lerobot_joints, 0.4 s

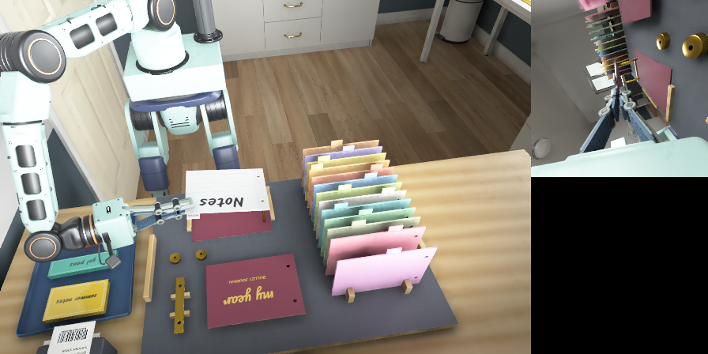R joints 32 77 11 74 44 96 120, 475 32 118, -23 97 -12, 0 -12 -99, 3. Torso joints 396. Base. Camera 1020 153 745, -69 8 -72, 16 99 -5
{"j1.pos": 32.0, "j2.pos": 77.5, "j3.pos": 10.7, "j4.pos": 73.5, "j5.pos": 44.3, "j6.pos": 96.3, "j7.pos": 119.5, "grip.pos": 2, "t1.pos": 396.3, "forward.pos": 0.0, "left.pos": 0.0, "turn_left.pos": 0.0}

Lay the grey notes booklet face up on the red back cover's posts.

{"j1.pos": 31.9, "j2.pos": 78.8, "j3.pos": 10.7, "j4.pos": 72.0, "j5.pos": 44.4, "j6.pos": 96.8, "j7.pos": 119.9, "grip.pos": 0, "t1.pos": 396.3, "forward.pos": 0.0, "left.pos": 0.0, "turn_left.pos": 0.0}
